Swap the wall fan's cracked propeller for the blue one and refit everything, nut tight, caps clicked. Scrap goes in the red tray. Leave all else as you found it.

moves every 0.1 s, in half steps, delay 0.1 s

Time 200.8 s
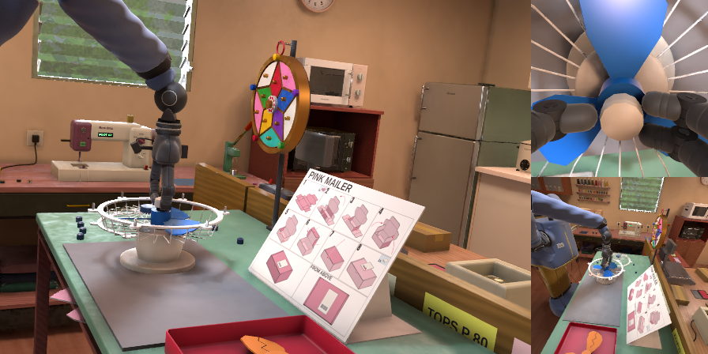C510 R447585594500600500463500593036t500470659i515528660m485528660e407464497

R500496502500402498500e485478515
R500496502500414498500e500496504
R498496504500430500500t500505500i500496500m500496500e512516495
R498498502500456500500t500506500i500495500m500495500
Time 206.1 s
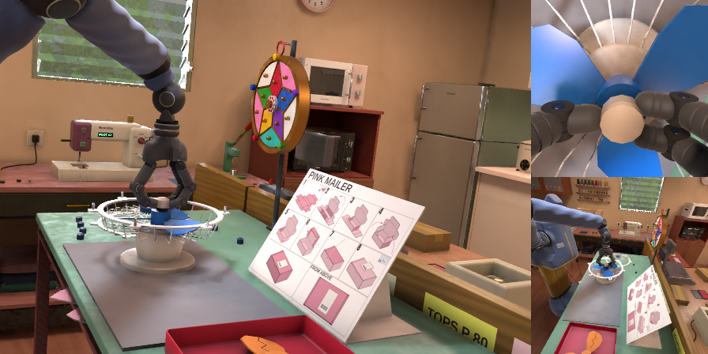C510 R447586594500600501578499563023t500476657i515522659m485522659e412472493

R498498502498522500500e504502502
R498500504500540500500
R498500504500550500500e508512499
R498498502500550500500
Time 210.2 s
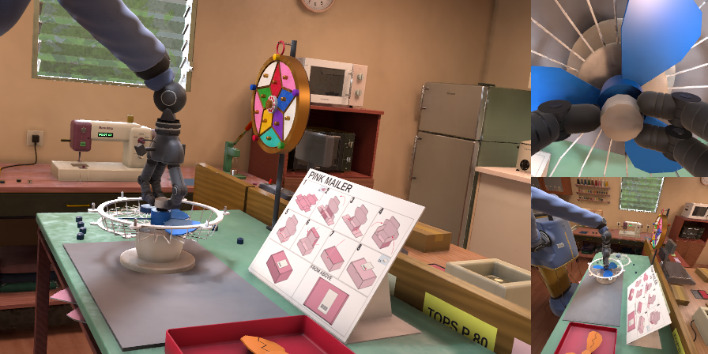C510 R447585594500600500433500574026t500474658i515523660m485523659e404461498

R498498502t500517492i500485494m500486494
R498500502
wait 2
R498502502500522500500
R498502500500542500500
R498500500500552500500
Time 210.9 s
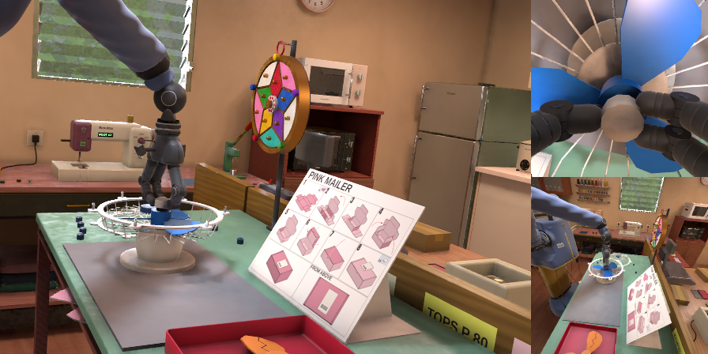C510 R447586594500600500441500581024t500476657i515522659m485523659e405462497

R498500500498552500500e510514497
R500500502498536500500
hold
hold
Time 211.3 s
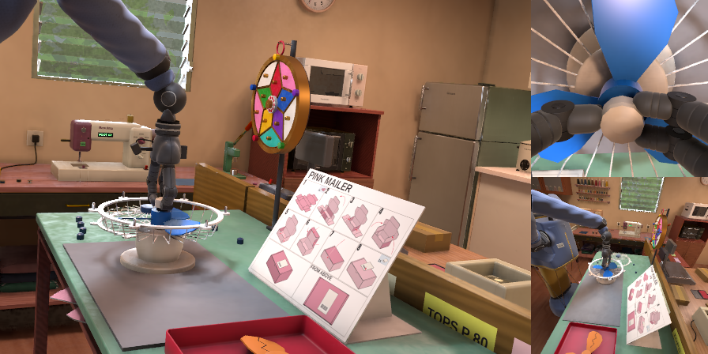C510 R447586594500600500464500593023t500476657i515520659m485523659e406464497

hold
Rt500508496i500494497m500492497
Rt500499500i500499500m500499500
Rt500498500i500501500m500501500
Rt500498500i500503500m500502500
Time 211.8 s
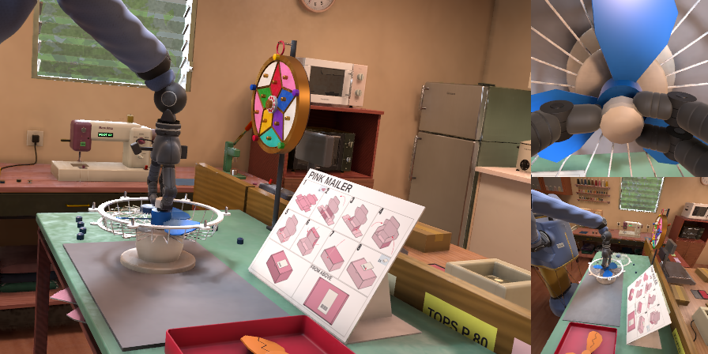C510 R447586594500600500464500593026t500474658i515520659m485525659e406464497

Rt500497500i500505500m500503500
R500500502500504500500t500497500m500503500
R500498502t500498500i500505501
hold
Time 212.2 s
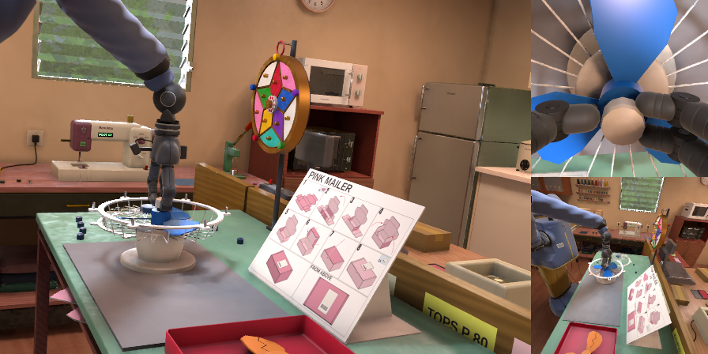C510 R447586593500600500466500594031t500472658i515523658m485528659e406464497

Ri500504501
hold
Ri500501500m500499500
Ri500501500
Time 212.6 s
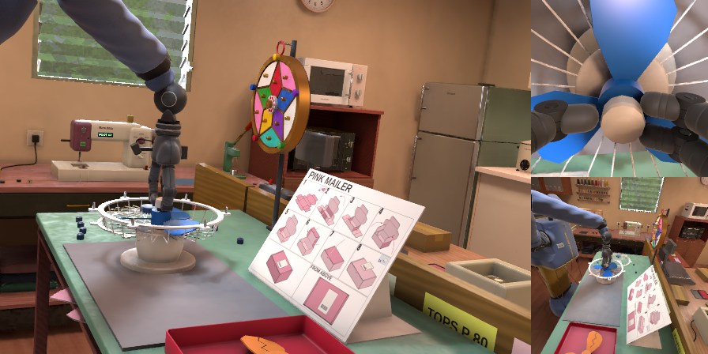C510 R447586594500600500466500594034t500471658i515527659m485527659e406464497

Rm500500501
Rt500499501i500501501
hold
R498492502t500492502i500509503m500508503
R498480502t500491505i500510505m500509505
R498456504
R496428506t500496503m500504502e474468502
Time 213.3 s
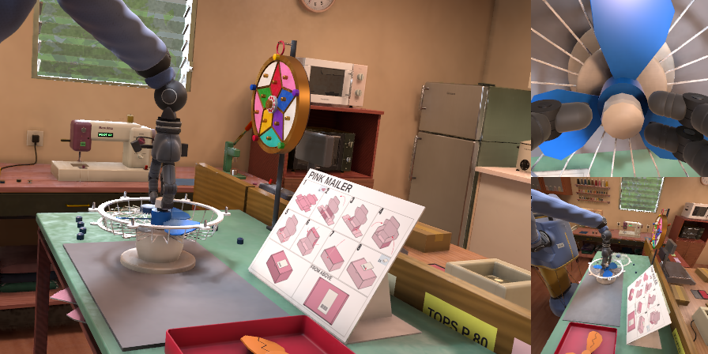C510 R448582594500600500466500594051t500463662i515536664m485536664e405462497

R490422525500496500500e472462520
R479436561500490500500e484468549
R473460590498486500500e499480572
R472480602498484500500e506488583
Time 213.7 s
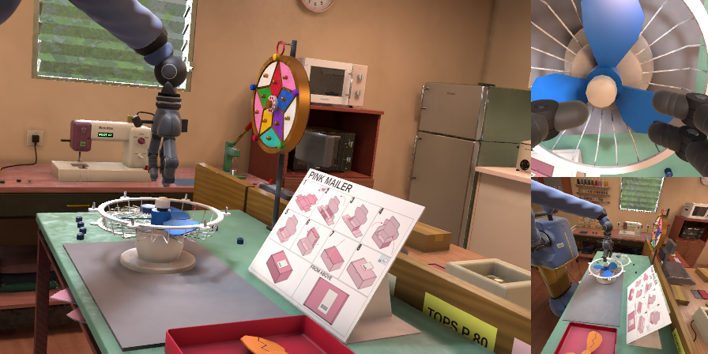C510 R444569605500600500460500592054t500461663i515537665m485537665e400455506

R470492604500484500500e510494585
R468498604502484500500e510498583
R468500604502482500500e510502585
R468502602500482500500e508504587
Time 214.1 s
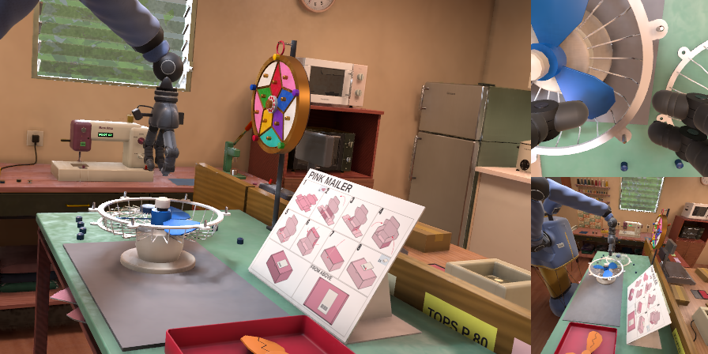C510 R439568626500600500449500586054t500461663i515537665m485537665e401453525

R468502604500482500500e505506589
R468502606502484500500e501506588
R468504604502484500500
R470502604502482500500
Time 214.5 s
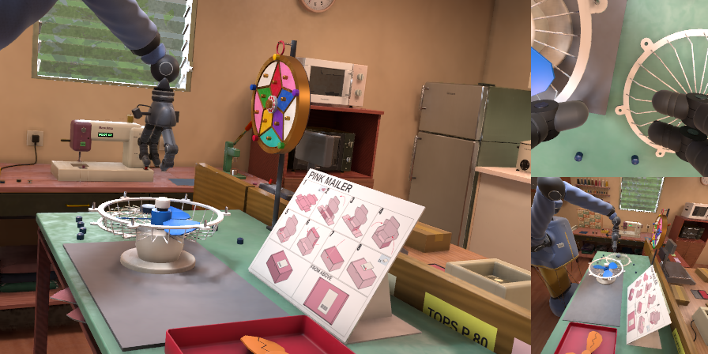C510 R433569646500600499440500580054t500461663i515537665m485537665e401453540

R470506604502482500500
R470514602502484498500e489514593
R471528598502484498500
R471544590500486500500
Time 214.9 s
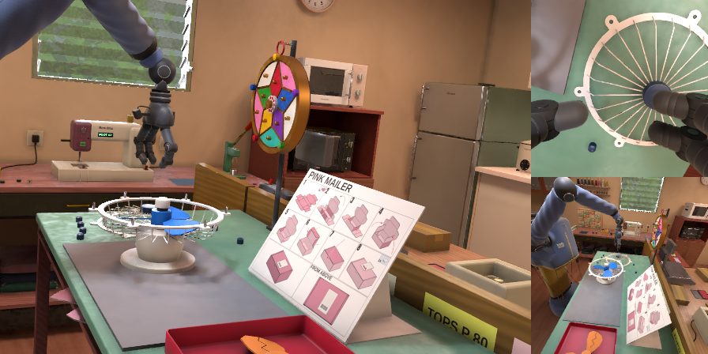C510 R427572668500600500431500572054t500461663i515537665m485537665e399455560

R476566574500488500500
R482584559502490498500
R487590539e527552542
R493590519502496500500e528550530
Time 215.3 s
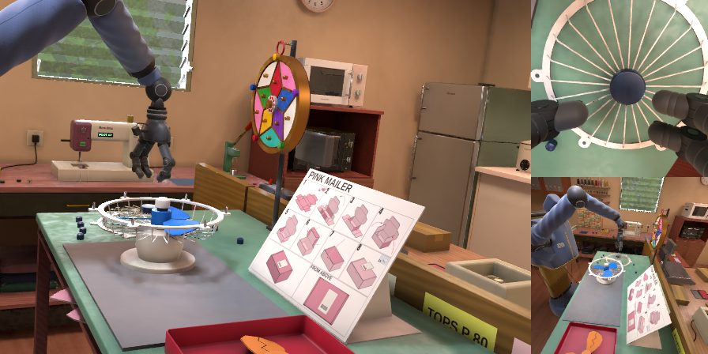C510 R423587683500600499425500566054t500461663i515537665m485537665e401464577

R496574506
R498550500
R498526500
hold
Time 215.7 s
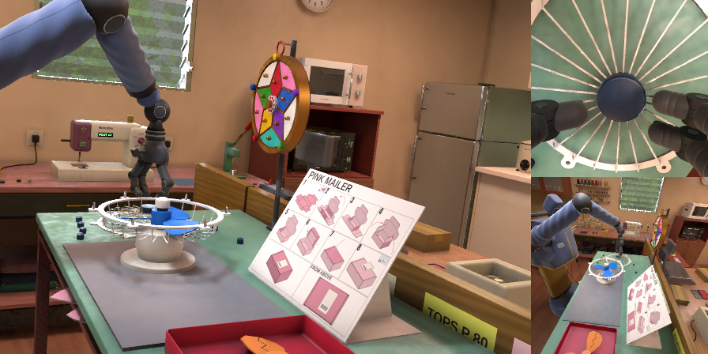C510 R423601684499600500424500565054t500461663i515537665m485537665e406473582

hold
hold
hold
R498508500
R496518500
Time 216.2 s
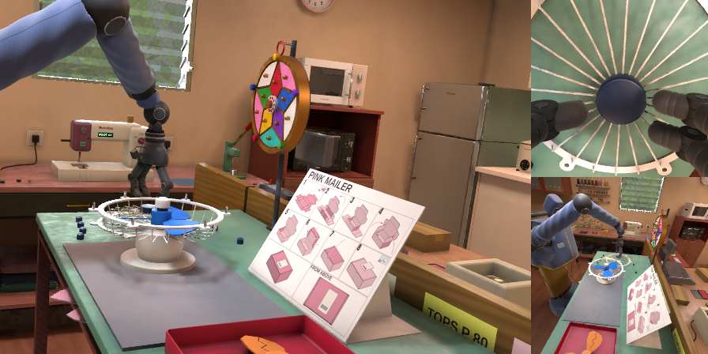C510 R423602684500600500424500565054t500461663i515537665m485537665e406473582

R496528500
R498532500
R498528500
R498520500t500503497i500496495m500496495
